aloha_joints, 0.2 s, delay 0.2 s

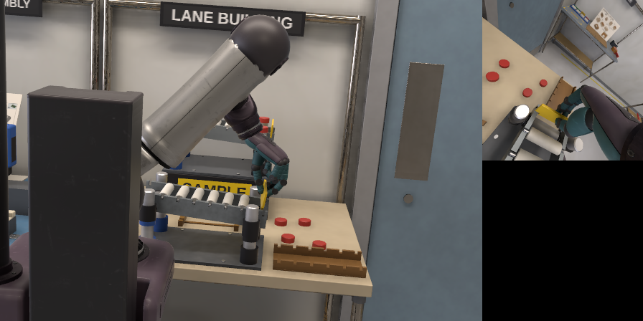R joints 83 42 77 106 -76 79 111, 424 -281 1016, 1 9 -100, -6 -99 -9, 1, tips 15 37 124, 24 52 125, 6 53 125, -10 42 56, -22 42 51. Torso joints 681. Camera -931 -210 1408, 97 -1 -23, 1 -100 7
[1.447, 0.736, 1.342, 1.851, -1.332, 1.373, 1.945, 0.01, 0.015, 0.037, 0.124, 0.024, 0.052, 0.125, 0.006, 0.053, 0.125, -0.010, 0.042, 0.056, -0.022, 0.042, 0.051, 0.681]

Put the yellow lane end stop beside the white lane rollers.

[1.453, 0.779, 1.332, 1.785, -1.260, 1.394, 1.905, 0.00, 0.016, 0.046, 0.121, 0.022, 0.045, 0.123, 0.006, 0.049, 0.122, -0.010, 0.042, 0.057, -0.021, 0.042, 0.050, 0.681]
